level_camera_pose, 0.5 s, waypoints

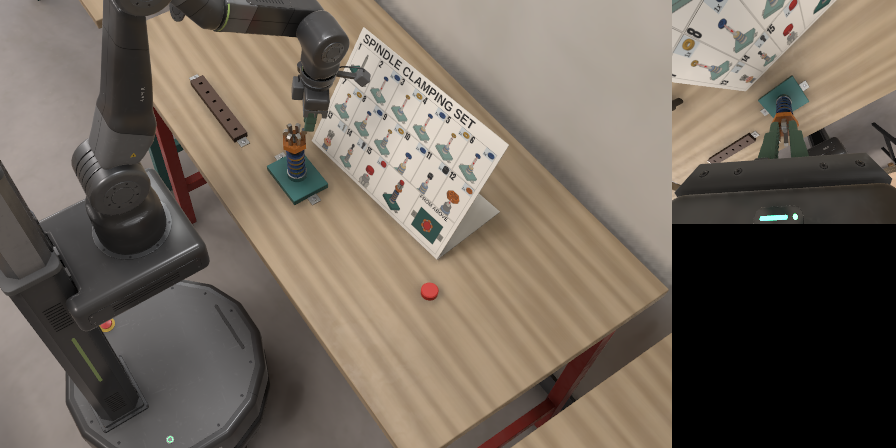R -58 1205 1047, -15 99 -1, 5 -1 -100, 13. Base. Camera 2249, 0 83 55, 100 0 0
R486801512485599499505499400013 B500500500

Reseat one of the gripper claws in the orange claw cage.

R485807512
